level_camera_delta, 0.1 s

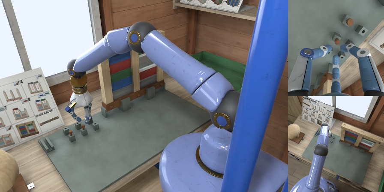R -287 641 863, -6 100 6, -63 -9 77, 25, tips 0 -20 147, 18 10 147, -17 10 147. Base. Camera 1519, -2 53 85, 100 3 0

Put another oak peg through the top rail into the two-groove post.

R489507492498500497499t500501500i499500500m500500500
